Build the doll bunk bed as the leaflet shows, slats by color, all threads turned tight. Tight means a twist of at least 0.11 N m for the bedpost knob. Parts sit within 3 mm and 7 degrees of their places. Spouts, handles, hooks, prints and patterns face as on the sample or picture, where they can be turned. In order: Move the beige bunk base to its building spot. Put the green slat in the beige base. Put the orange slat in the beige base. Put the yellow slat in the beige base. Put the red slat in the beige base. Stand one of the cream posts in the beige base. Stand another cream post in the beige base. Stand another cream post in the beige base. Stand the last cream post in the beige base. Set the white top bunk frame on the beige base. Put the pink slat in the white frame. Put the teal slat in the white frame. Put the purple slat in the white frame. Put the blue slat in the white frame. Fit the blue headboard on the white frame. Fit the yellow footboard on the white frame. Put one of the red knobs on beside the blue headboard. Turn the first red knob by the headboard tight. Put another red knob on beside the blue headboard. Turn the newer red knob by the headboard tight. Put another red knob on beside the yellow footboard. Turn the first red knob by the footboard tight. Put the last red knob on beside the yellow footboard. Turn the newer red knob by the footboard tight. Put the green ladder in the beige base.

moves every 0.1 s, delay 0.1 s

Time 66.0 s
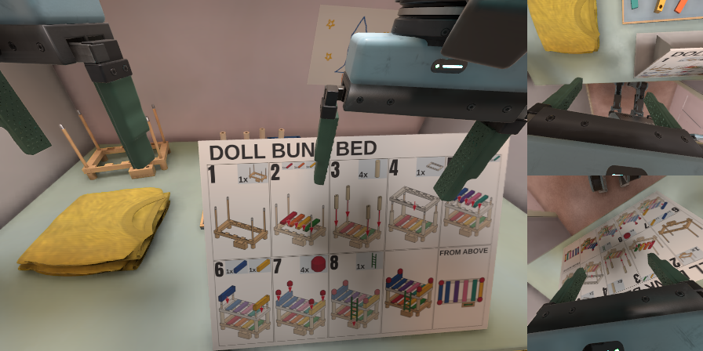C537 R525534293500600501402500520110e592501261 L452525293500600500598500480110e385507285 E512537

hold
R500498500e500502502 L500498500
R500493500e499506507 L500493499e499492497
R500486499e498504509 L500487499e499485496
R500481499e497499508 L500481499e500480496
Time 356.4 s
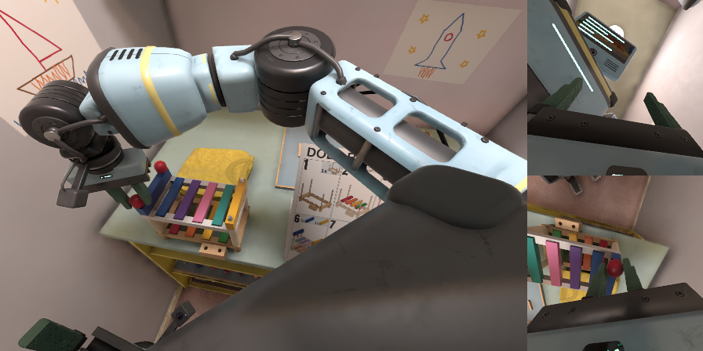C549 R428594313499600501404500472027e504531320 L459557248518402509407486534110e454621167 E470550

hold
hold
R500501500500516500500
R500501500500533500500
R500501500500545500500
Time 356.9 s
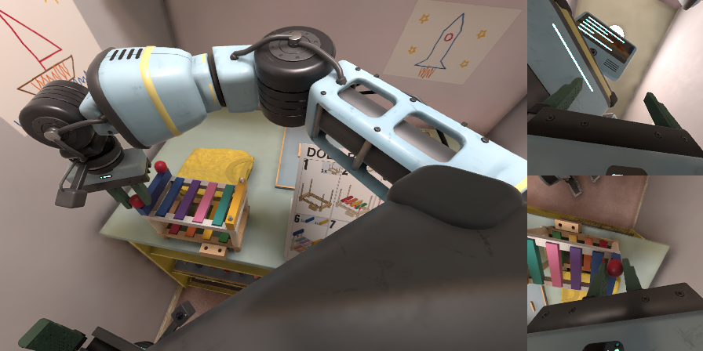C549 R428594313499600501401499487026e504531320 L459557248518402509407486534110e454621167 E470550

R500501500500551500500
R500501500500554500500
R499501500500555500500e499493498
R499501500500555500500
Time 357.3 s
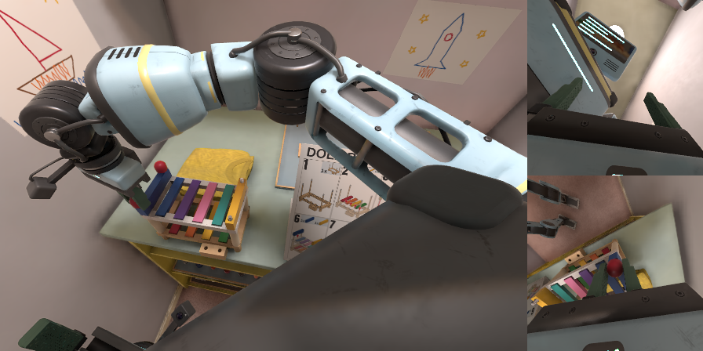C549 R428594313499600501419499559026e504529320 L459557248518402509407486534110e454621166 E470550

R499501500500555500500
R499501500500555500500
R499501500500555500500
R499501500500555500500
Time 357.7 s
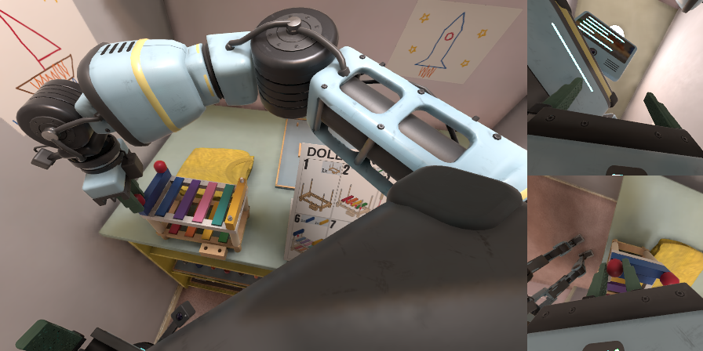C549 R428594312500600501487499599026e503526319 L459556248518402509407486534110e454620166 E470550

R499501500500555500500e499493497
R499501500500555500500
R499501500500555500500
R500501500500554500500
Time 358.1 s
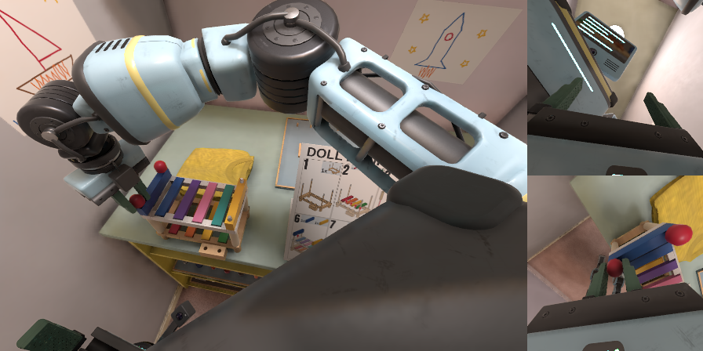C549 R428594312500600501564500577026e503523318 L459556248518402509407486534110e454621166 E470550

R500501501500554500500e499490496
R500502501500555500500
R500502501500555500500
R500502501500555500500
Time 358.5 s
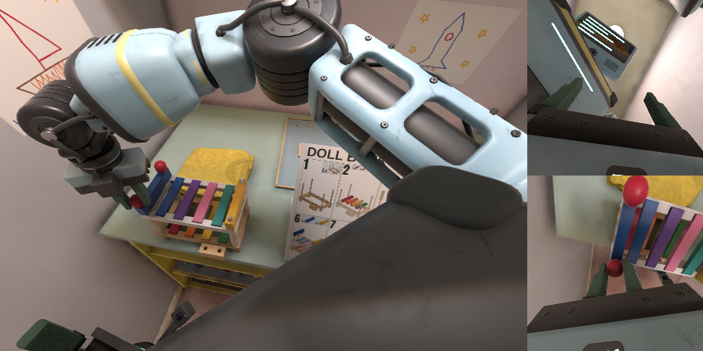C549 R428594312499600501600501507026e502519316 L459556248518402509407486534110e454621167 E470550

R500502501500555500500
R501502501500555500500
R501502500500554499500
R501502500500546499500
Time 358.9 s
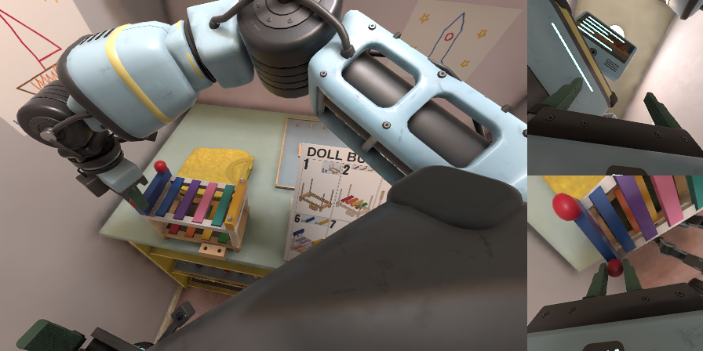C549 R428594312499600501574501432026e502516314 L459556248518402509407486534110e454620166 E470550

R501502500500536499500
R501502500500520499500
hold
R501502500500501500500
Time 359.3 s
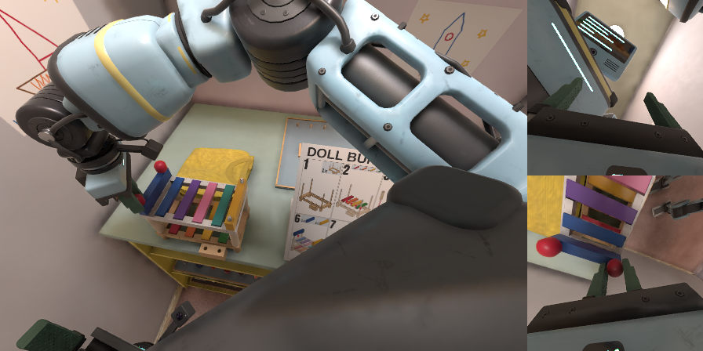C549 R428594313499600501538501408026e501514312 L459556248518402509407486534110e454620166 E470550

hold
hold
R500500500500500500500
hold
hold
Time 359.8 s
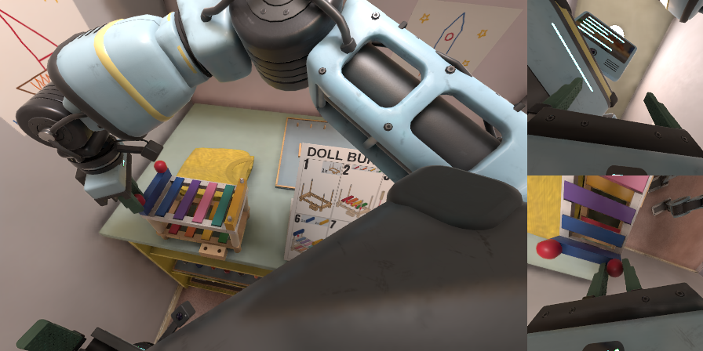C549 R428594312499600501537501407026e501514312 L459556248518402509407486534110e454620166 E470550

hold
R500500500500500500510
R500500500500500500509
hold
hold
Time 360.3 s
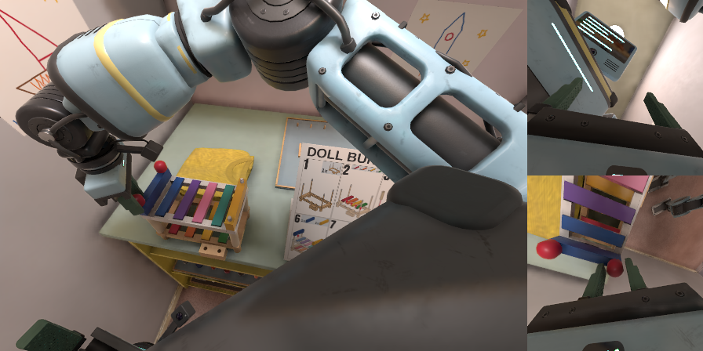C549 R428594312499600501537501407035e501514312 L459556248518402509407486534110e454620166 E470550

R500500500500498500500
R501501500500485500500
R501501500500468500500
R501501500500454500500
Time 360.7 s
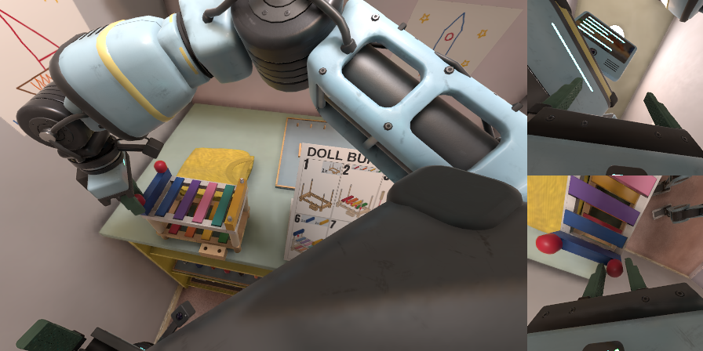C549 R428594312499600501558501418035e502515313 L459556248518402509407486534110e454620166 E470550

R500501500500446500500
R500500500501441500500
R500500500501440500500
R500500500500440500500
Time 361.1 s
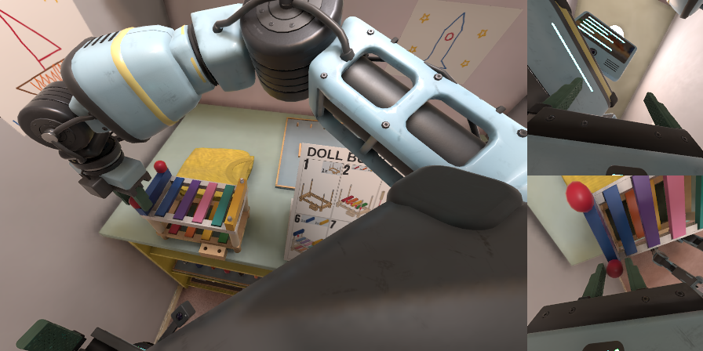C549 R428594312499600501599501489035e503520316 L459556248518402509407486534110e454620166 E470550

R500500500500440500500
R500500501500440500500
R500500500500440500500e499506502
R500500500500440500500
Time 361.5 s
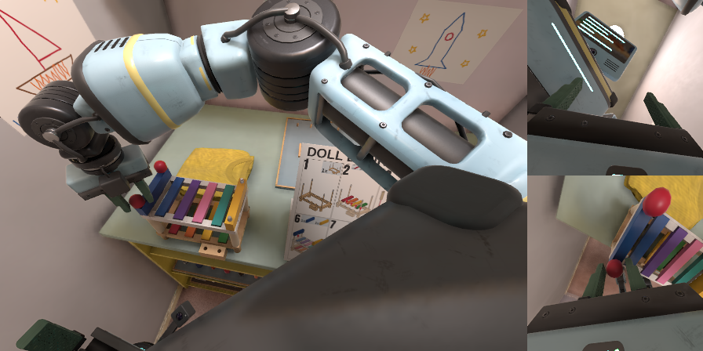C549 R428594312499600501571500570035e503523318 L459556248518402509407486534110e454620166 E470550

R500500500500440500500
R500501500500440500500
R500500500500441500500
R500500500500441500500
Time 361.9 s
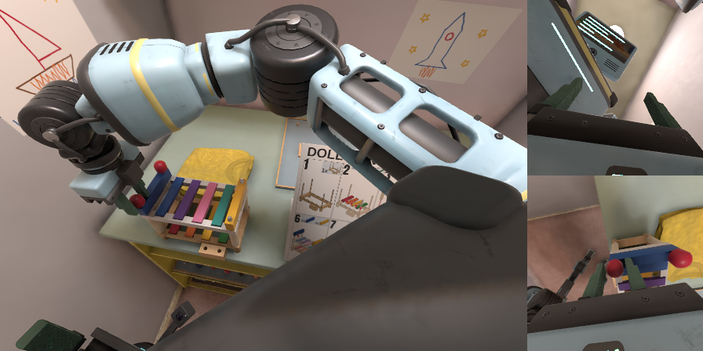C549 R428594312499600501491499600035e504527319 L459556248518402509407486534110e454620166 E470550

R500499500500440500500e500504501
R500500500500440500500
R500500500500440500500
R500501500500440500500
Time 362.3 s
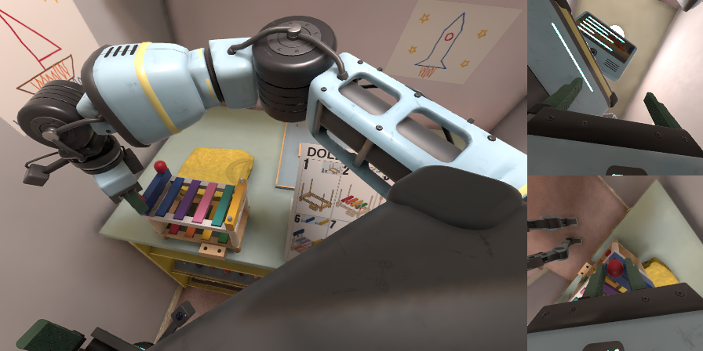C549 R428594312500600501417499556035e504529320 L459556248518402509407486534110e454620166 E470550

R499499500500441500500
R500500500500448500500
R500500500500458500500
R500500500500472500500e500499500
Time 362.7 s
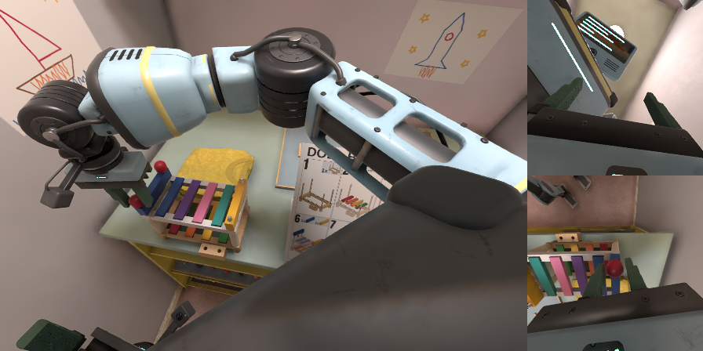C549 R428594312499600501402500483035e504532320 L459556248518402509407486534110e454620166 E470550

R500500500500484500465
R500500500500492500500
hold
hold
